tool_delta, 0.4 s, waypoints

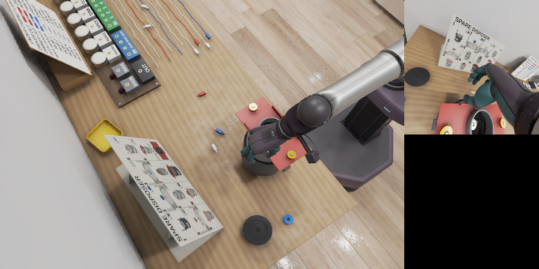R 130 937 347, 0 100 0, -98 0 -20, 35, tips 15 22 124, 23 72 125, 6 72 125, -10 41 66, -21 39 59. Base. Camera 1207, -4 91 41, 100 5 0

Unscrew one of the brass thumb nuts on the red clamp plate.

R329472498500500515501t500499500i500500500m500501500r500500500l501501500 B500500500
